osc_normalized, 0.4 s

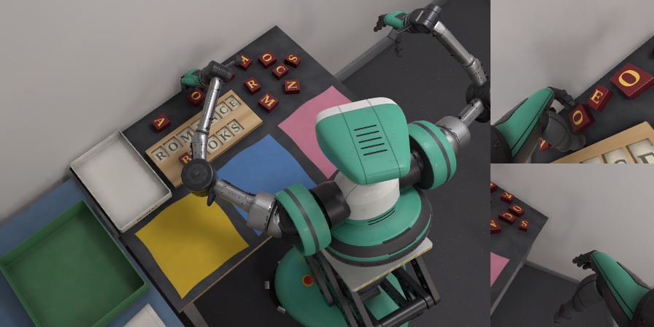R 495 -348 179, 0 0 -100, 100 0 0, 96, tips 15 -12 123, 21 106 124, 4 106 125, -13 107 122, -28 104 102. L 703 247 44, -6 20 -98, -96 -29 0, 63, tips 15 -8 124, 24 -86 125, 7 -86 125, -10 -40 66, -21 -39 59. Base. Camera -265 517 1520, 40 -18 -90, -47 -88 -4

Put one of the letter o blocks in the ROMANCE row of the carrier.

[0.000, 0.000, 0.000, 0.000, 0.000, 0.000, -1.00, 0.000, 0.000, 0.000, 0.000, 0.000, 0.000, 0.000, 0.000, 0.000, 0.000, 0.000, 0.000, 0.000, 0.000, 0.000, -0.001, 0.004, -0.058, 0.000, 0.000, 0.000, -0.31, 0.000, 0.000, 0.000, 0.000, 0.000, 0.000, 0.000, 0.000, 0.000, 0.000, 0.000, 0.000, 0.000, 0.000, 0.000, 0.000, 0.000, 0.000]
